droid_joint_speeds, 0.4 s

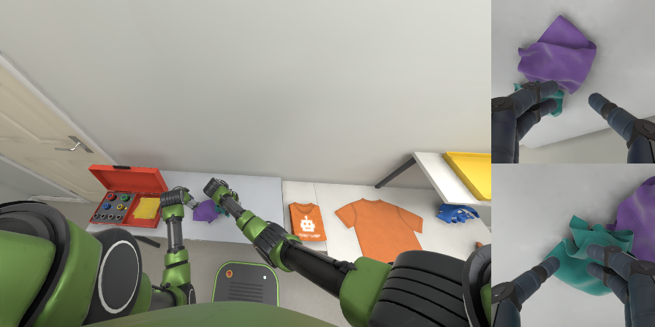R joints -48 26 57 -26 -107 -46, 445 125 65, 2 8 -100, -5 100 8, 29, tips 0 -24 145, 12 23 147, -12 22 147. L joints 20 -14 113 -3 -60 -147, 437 314 117, 16 -26 -95, 69 72 -8, 34, tips 0 26 145, 12 -25 147, -12 -25 147. Torso joints 754. Base. Camera 106 8 951, 59 5 -81, 8 -100 0

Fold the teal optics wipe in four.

[0.01, 0.15, -0.42, 0.00, 0.19, 0.10, 0.87, 0.000, 0.009, -0.001, 0.000, -0.008, -0.001, 0.000, -0.010, -0.004, 0.00, 0.00, 0.00, 0.00, 0.00, 0.00, 0.73, 0.000, 0.000, 0.000, 0.000, 0.000, 0.000, 0.000, 0.000, 0.000, 0.000, 0.000, 0.000, 0.000]
